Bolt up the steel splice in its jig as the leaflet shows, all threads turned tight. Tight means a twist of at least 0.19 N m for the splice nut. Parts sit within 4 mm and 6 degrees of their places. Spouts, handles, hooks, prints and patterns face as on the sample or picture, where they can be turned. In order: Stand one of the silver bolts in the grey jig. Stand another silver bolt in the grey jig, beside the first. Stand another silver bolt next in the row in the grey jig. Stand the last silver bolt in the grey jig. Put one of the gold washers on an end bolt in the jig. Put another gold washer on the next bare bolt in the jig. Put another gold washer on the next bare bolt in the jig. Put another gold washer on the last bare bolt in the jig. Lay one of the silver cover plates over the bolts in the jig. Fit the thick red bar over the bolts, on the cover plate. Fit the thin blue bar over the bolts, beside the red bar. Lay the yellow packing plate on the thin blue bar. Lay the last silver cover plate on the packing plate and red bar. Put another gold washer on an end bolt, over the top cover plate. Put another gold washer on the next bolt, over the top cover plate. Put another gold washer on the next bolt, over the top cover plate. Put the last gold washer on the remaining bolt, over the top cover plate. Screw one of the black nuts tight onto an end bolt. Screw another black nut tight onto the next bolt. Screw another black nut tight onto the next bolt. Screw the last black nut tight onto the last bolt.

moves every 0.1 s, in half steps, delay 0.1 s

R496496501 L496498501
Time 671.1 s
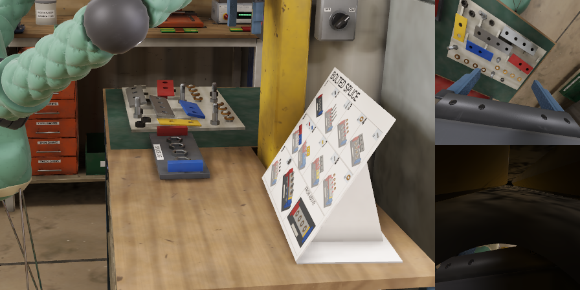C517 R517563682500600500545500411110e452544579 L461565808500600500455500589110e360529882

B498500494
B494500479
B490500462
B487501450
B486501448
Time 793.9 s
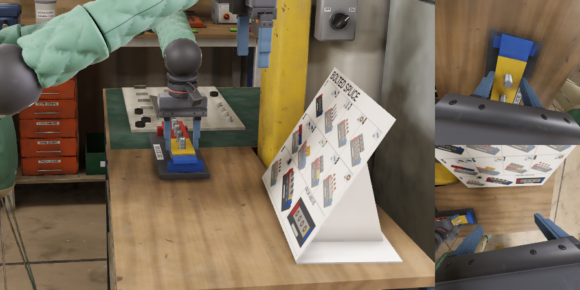C517 R517563584500600500528500404110e411564544 L482631658500600501401500484054e452566780

hold
hold
L496486512500500500503
L493466530498500502500
L489460558
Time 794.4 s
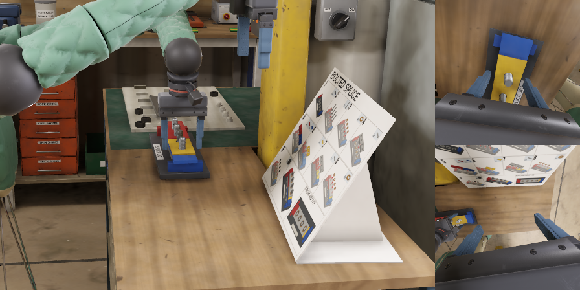C517 R517563584500600500528500404110e411564544 L482630659500600501401500484070e452566781

L486470588498498504500
L484484608500498506500
L484490614500500506500
L482490614500500506500e482508596
L482490612500500506500e478508596
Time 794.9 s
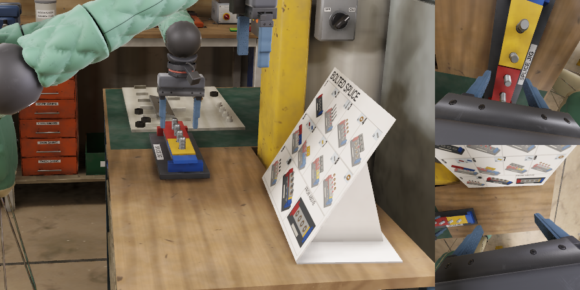C517 R517563585500600500528500404110e411563544 L479625684496600499401496484070e449564804

L482488612500498506500e474510596
L482490612500498508500e472514593
L482490616
L482490614498500506500
L482488614498500506500
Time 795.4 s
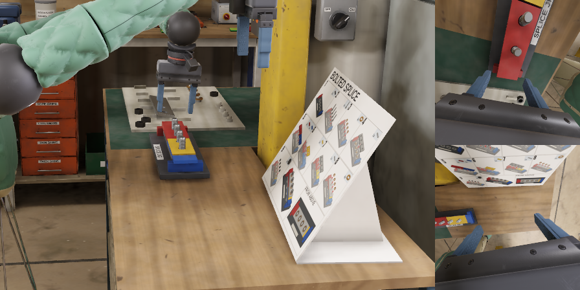C517 R517563585500600500528500404110e411564544 L474623713491600499402491482070e440565831

L482490612500500506500
L482490612500500506500e451512581
L482490612500498506500
L482490610500498506500
L482490614500500506500
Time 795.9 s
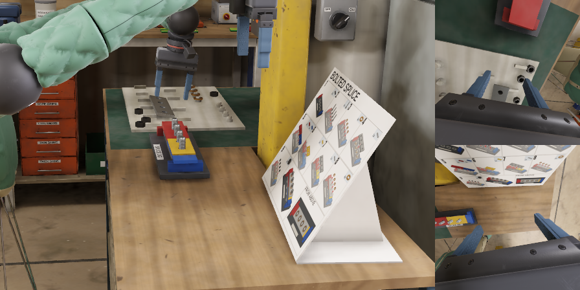C517 R517563584500600500528500404110e411564544 L470620743486599497403486482070e426569857

L482490616500500506500e439520573
L482490614500500506500e437514567
L482490612500498506500e437516563
L482492610500498506500e439518557
L486500590498500504500
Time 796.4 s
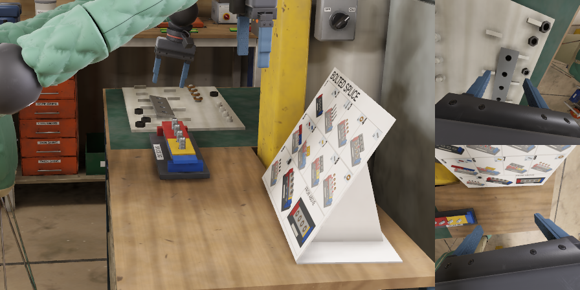C517 R517563585500600500528500404110e411564544 L466619773481598496404481481070e407573878

L491510562500500504500
L495514532
hold
L498500502
hold
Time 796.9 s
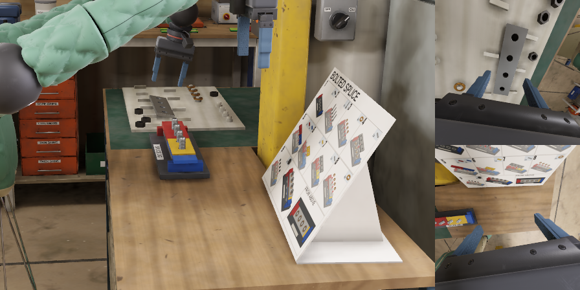C517 R517563584500600500528500404110e411564544 L465621784479598496404478481070e399576886

hold
L490522500500500498500
L484550500500500496500
L482566498500502496500
L482566498500502496500e502530506
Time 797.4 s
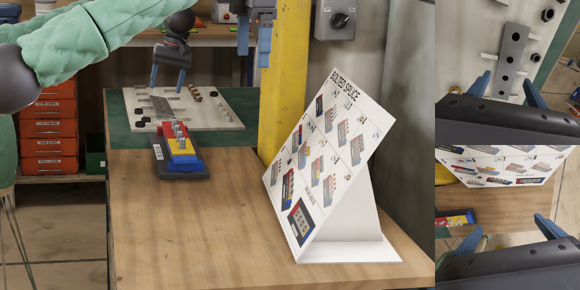C517 R517563585500600500528500404110e411564544 L463628784480598497404480481070e398579887

L486554498
L490532500
L494514500
hold
hold
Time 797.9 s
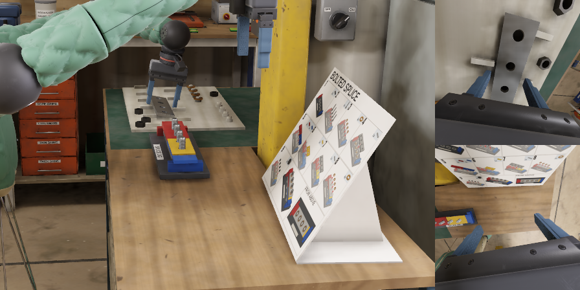C517 R517563584500600500528500404110e411564544 L460638784481598497403481482070e397584888

L498498502500500500460
L498498502500500500460
L498498500500500500460
L498498500500500500460
L496498500500500498490
L496498500500500498490
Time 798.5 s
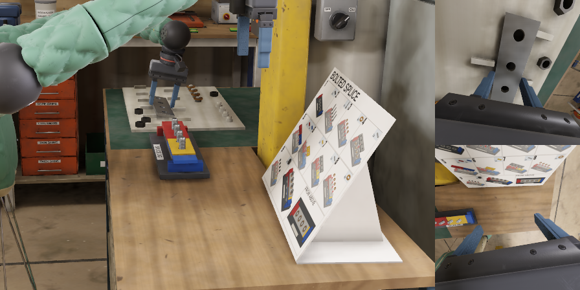C517 R517563585500600500528500404110e411564544 L461638784481598497403481482054e397584888

L496498500500500500490
hold
hold
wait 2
L498472500
L498444498
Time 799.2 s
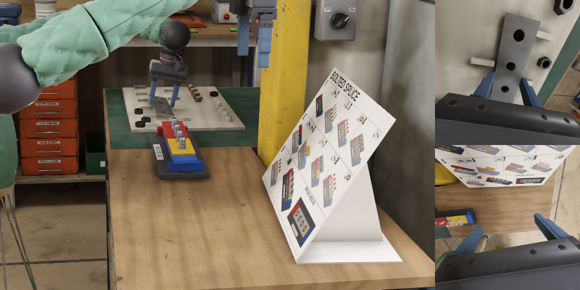C517 R517563585500600500528500404110e411564544 L461638784481598497403481482054e397584888

L500422484500500498500e514466484
L503416462e529456469
L511440434500500496500e551462453
L516466410500500494500e569472439
L516484396e581484429
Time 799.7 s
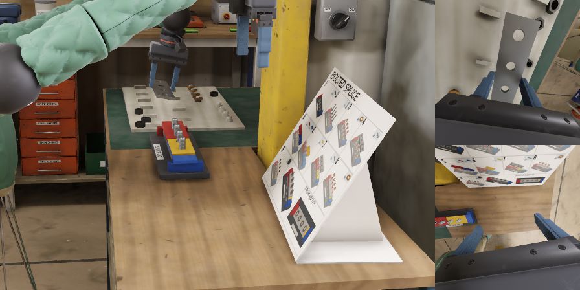C517 R517563584500600500528500404110e411564544 L462623776483598497403483482054e402575883

L516486396502502496500e581484423
L514488396502502494500e577482419
L514486398500500494500e571482419
L514486398500500494500e569484415
L514486398500500494500e564484411
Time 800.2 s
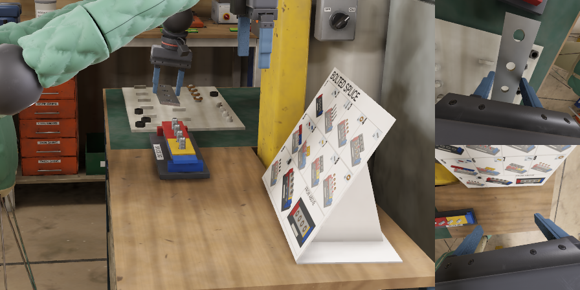C517 R517563584500600500528500404110e411564544 L467621748487599498402487482054e420569864

L514488394500502494500e564488405
L516486396500502494500e560486401
L516486398500500494500e554484401
L516486398500500494500e550486399
L514486400500500494500e546490399
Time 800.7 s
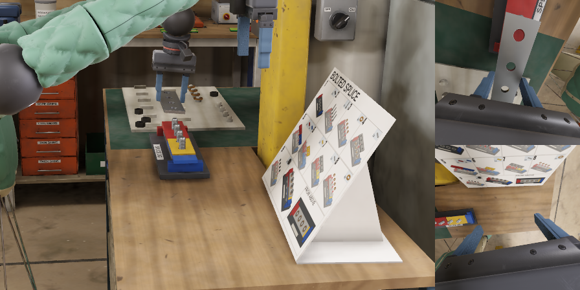C517 R517563584500600500528500404110e411564544 L471619720492600499402492483054e435564840

L514486398500502494500e544494395
L516486396502502494500e540492391
L516486396502500494500e534492389
L514486400500500494500e528494395
L512490408500500494500e524500402
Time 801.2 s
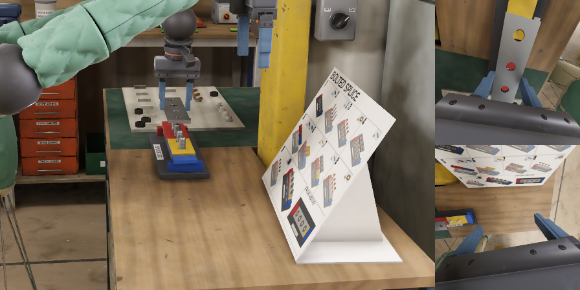C517 R517563584500600500528500404110e411564544 L476617692497600501401497484054e445560814

L511500436e519506426
L505508464500500496500
L502506488
hold
L498494502
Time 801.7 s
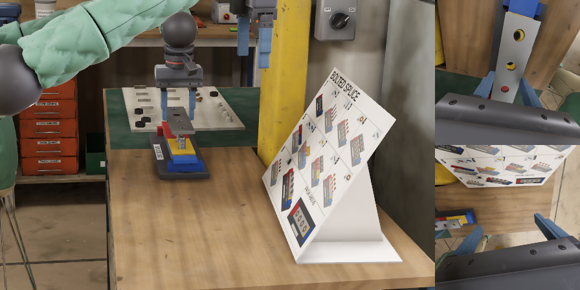C517 R517563585500600500528500404110e411564544 L479619677500600501401500484054e448559799

hold
L498494500
L498506500
L500518500
L500528502
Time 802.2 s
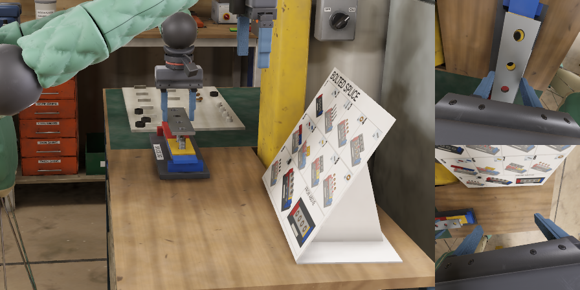C517 R517563584500600500528500404110e411564544 L479619676500600501401500484054e448559799

L498530502498500500500
L496528502
L496522502
L498510500
hold
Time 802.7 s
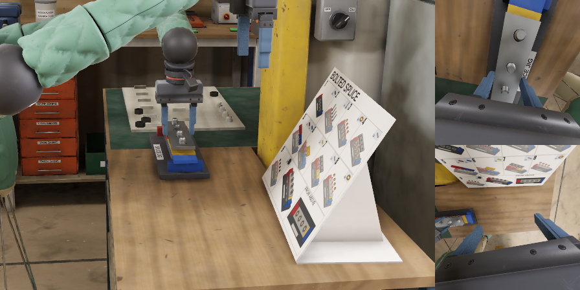C517 R517563585500600500528500404110e411564544 L479629677500600500401500484054e450564800

hold
L496494502
L496498502500500500513
hold
hold
hold
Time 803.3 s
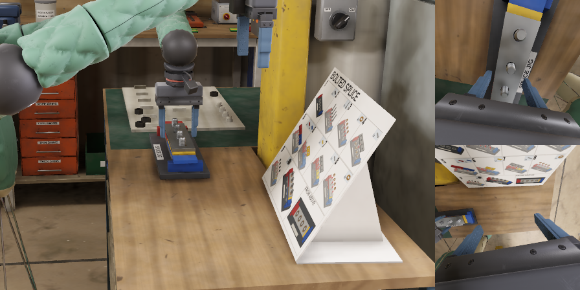C517 R517563584500600500528500404110e411564544 L479629676500600500401500484067e450565799

L498494504500502500478
L498474512500504500500
L500454528500506500500
L501458562500514500500
L504478594500520500500
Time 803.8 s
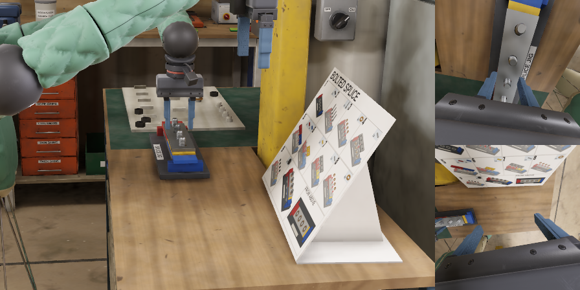C517 R517563584500600500528500404110e412564544 L479624680500600501401500487045e449563802

L506492612500524500500
L506496614500524500500e478518588
L506498612500524500500e474518588
L506498608500524500500e471520585
L504498610500526500500
